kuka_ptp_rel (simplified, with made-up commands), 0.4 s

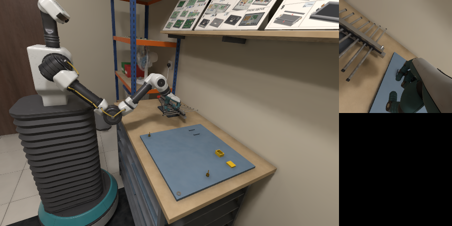R joints 42 13 95 11 -97 3, 600 -296 139, 0 0 -100, 100 -5 0, 14, tips 18 26 107, 18 67 108, 7 44 74, -10 40 66, -21 39 60. Torso joints 329. Base. Camera 154 -1070 542, 44 79 -42, 89 -45 9

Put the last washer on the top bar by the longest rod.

PTP_REL {A1 -1.20, A2 2.26, A3 0.96, A4 1.64, A5 0.20, A6 1.11}
GRIP(14.0)
